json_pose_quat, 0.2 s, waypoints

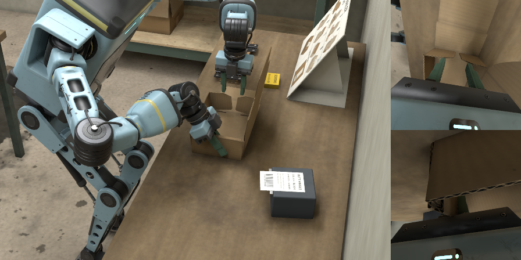R 540 -213 28, 58 4 -81, -6 100 0, 9. L 501 8 96, 0 0 -100, 100 6 0, 49. Base. Camera 920 -1525 1119, -27 75 -60, 94 34 0
{"right": {"position": [0.540, -0.213, 0.028], "rotation": [0.304, -0.027, 0.952, 0.011], "gripper": 0.009}, "left": {"position": [0.501, 0.008, 0.096], "rotation": [0.001, -0.685, -0.729, 0.000], "gripper": 0.049}, "base": [0.000, 0.000, 0.000]}

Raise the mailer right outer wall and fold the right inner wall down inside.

{"right": {"position": [0.540, -0.211, 0.005], "rotation": [0.298, -0.027, 0.954, 0.013], "gripper": 0.008}, "left": {"position": [0.504, 0.009, 0.097], "rotation": [0.003, -0.685, -0.729, 0.001]}}
